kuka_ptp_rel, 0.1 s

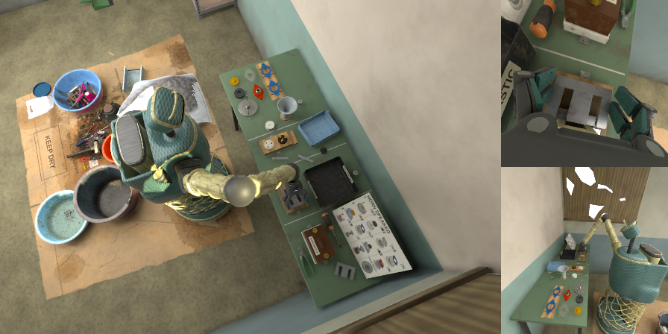R joints 157 27 -2 127 97 58 140, 566 -490 67, 1 -58 -81, -100 -4 1, 97. Torso joints 486. Base. Camera 267 -707 1648, 7 30 -95, 95 -32 -3

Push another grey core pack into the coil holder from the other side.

PTP_REL {A1 -0.43, A2 -0.27, A3 0.38, A4 0.17, A5 0.00, A6 -0.08, A7 0.63}
GRIP(83.0)
